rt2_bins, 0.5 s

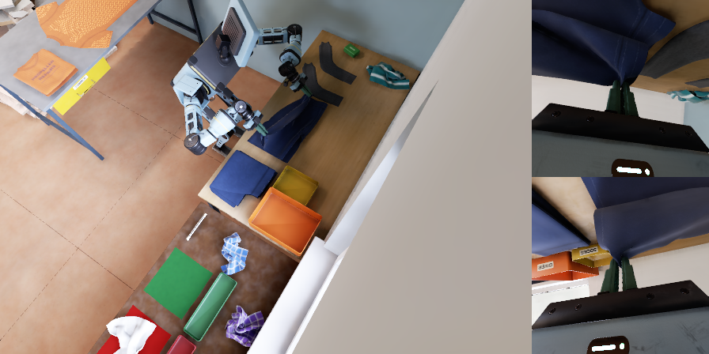R 564 -234 153, 75 -1 -66, 2 100 0, 8. L 634 164 96, 79 0 -61, 0 100 1, 3. Base. Camera 1104 -1000 1725, -23 32 -92, 85 53 -3

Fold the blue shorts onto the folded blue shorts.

0 100 129 86 129 118 128 246 124 130 113 127 114 129 242 128 128 128
